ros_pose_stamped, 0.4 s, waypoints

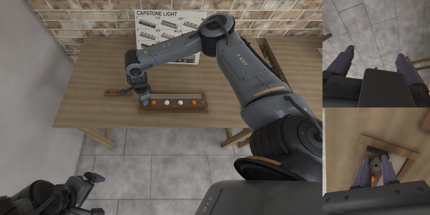R 508 -290 898, 0 -1 -100, 92 -39 0, 25. L 340 120 1077, 0 0 -100, 20 -98 0, 94. Base. Head -52 63. Camera 199 -50 1566, 28 -36 -89, -79 -62 0
right_pose: {position: {x: 0.5076, y: -0.2902, z: 0.8976}, orientation: {x: 0.833, y: 0.553, z: -0.005, w: 0.004}}
right_gripper: {position: 0.0253}
left_pose: {position: {x: 0.3401, y: 0.1205, z: 1.0770}, orientation: {x: 0.995, y: 0.098, z: -0.001, w: 0.001}}
left_gripper: {position: 0.0940}
base: {forward: 0.0000, left: 0.0000, turn_left: 0.000}
head: {pan: -0.906, tilt: 1.100}

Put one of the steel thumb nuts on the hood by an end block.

right_pose: {position: {x: 0.5075, y: -0.2901, z: 0.8969}, orientation: {x: 0.982, y: 0.189, z: -0.001, w: 0.006}}
right_gripper: {position: 0.0000}
left_pose: {position: {x: 0.3400, y: 0.1206, z: 1.0770}, orientation: {x: 0.996, y: 0.094, z: 0.000, w: -0.001}}
base: {forward: 0.0001, left: 0.0000, turn_left: 0.000}
head: {pan: -0.888, tilt: 1.098}
